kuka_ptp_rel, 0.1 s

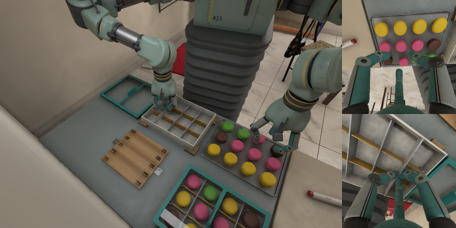R joints 88 37 -110 126 -128 86 -11, 375 -140 48, -1 2 -100, -22 -98 -2, 0, tips 0 -10 146, 6 3 145, -5 4 146. L joints 87 49 -92 118 -127 105 -39, 435 223 119, 0 0 -100, 25 -97 0, 47, tips 0 32 147, 27 -16 147, -28 -16 147. Torso joints 464. Base. Camera 801 77 553, -60 -28 -75, -40 92 -2

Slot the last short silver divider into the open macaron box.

R: PTP_REL {A1 -0.58, A2 -0.19, A3 -0.20, A4 -0.25, A5 -0.56, A6 -0.26, A7 0.26}
R: GRIP(0.6)
L: GRIP(47.4)
